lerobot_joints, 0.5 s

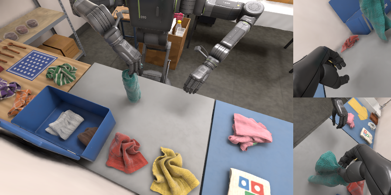R joints 108 12 -90 61 118 -74 -36, 548 28 1067, -1 -10 -99, 10 99 -10, 2, tips 17 42 123, 20 59 126, 4 58 126, -13 52 122, -28 54 109. L joints 104 82 -114 113 90 -18 -4, 493 310 933, 32 -21 -93, -79 49 -38, 22, tips 15 -28 125, 20 -65 125, 4 -66 126, -13 -66 122, -28 -68 109. Torso joints 263. Base. Camera 969 207 1514, -53 -14 -84, -25 97 0
{"right_j1.pos": 107.7, "right_j2.pos": 12.0, "right_j3.pos": -89.5, "right_j4.pos": 60.5, "right_j5.pos": 118.2, "right_j6.pos": -74.0, "right_j7.pos": -36.1, "right_grip.pos": 2, "right_thumb_x.pos": 16.6, "right_thumb_y.pos": 41.9, "right_thumb_z.pos": 122.6, "right_index_x.pos": 20.5, "right_index_y.pos": 59.0, "right_index_z.pos": 125.8, "right_middle_x.pos": 4.4, "right_middle_y.pos": 58.3, "right_middle_z.pos": 125.5, "right_ring_x.pos": -12.9, "right_ring_y.pos": 52.1, "right_ring_z.pos": 121.9, "right_little_x.pos": -28.0, "right_little_y.pos": 53.5, "right_little_z.pos": 109.5, "left_j1.pos": 104.5, "left_j2.pos": 82.2, "left_j3.pos": -114.1, "left_j4.pos": 112.8, "left_j5.pos": 90.1, "left_j6.pos": -17.8, "left_j7.pos": -4.4, "left_grip.pos": 23, "left_thumb_x.pos": 14.9, "left_thumb_y.pos": -28.2, "left_thumb_z.pos": 124.7, "left_index_x.pos": 20.5, "left_index_y.pos": -65.3, "left_index_z.pos": 125.0, "left_middle_x.pos": 4.1, "left_middle_y.pos": -65.9, "left_middle_z.pos": 125.5, "left_ring_x.pos": -12.7, "left_ring_y.pos": -65.7, "left_ring_z.pos": 121.8, "left_little_x.pos": -27.7, "left_little_y.pos": -68.0, "left_little_z.pos": 109.0, "t1.pos": 262.6, "forward.pos": 0.0, "left.pos": 0.0, "turn_left.pos": 0.0}

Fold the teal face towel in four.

{"right_j1.pos": 110.8, "right_j2.pos": 10.6, "right_j3.pos": -88.1, "right_j4.pos": 56.2, "right_j5.pos": 118.7, "right_j6.pos": -79.9, "right_j7.pos": -36.1, "right_grip.pos": 0, "right_thumb_x.pos": 17.7, "right_thumb_y.pos": 62.0, "right_thumb_z.pos": 113.5, "right_index_x.pos": 19.8, "right_index_y.pos": 43.2, "right_index_z.pos": 119.8, "right_middle_x.pos": 4.6, "right_middle_y.pos": 51.2, "right_middle_z.pos": 122.1, "right_ring_x.pos": -12.8, "right_ring_y.pos": 52.5, "right_ring_z.pos": 121.7, "right_little_x.pos": -28.0, "right_little_y.pos": 53.5, "right_little_z.pos": 109.5, "left_j1.pos": 104.5, "left_j2.pos": 82.1, "left_j3.pos": -114.1, "left_j4.pos": 112.7, "left_j5.pos": 90.1, "left_j6.pos": -17.8, "left_j7.pos": -4.4, "left_grip.pos": 24, "left_thumb_x.pos": 14.8, "left_thumb_y.pos": -28.5, "left_thumb_z.pos": 124.7, "left_index_x.pos": 20.6, "left_index_y.pos": -65.9, "left_index_z.pos": 125.3, "left_middle_x.pos": 4.1, "left_middle_y.pos": -65.8, "left_middle_z.pos": 125.5, "left_ring_x.pos": -12.7, "left_ring_y.pos": -65.4, "left_ring_z.pos": 121.7, "left_little_x.pos": -27.8, "left_little_y.pos": -67.2, "left_little_z.pos": 109.2, "t1.pos": 262.4, "forward.pos": 0.0, "left.pos": 0.0, "turn_left.pos": 0.0}
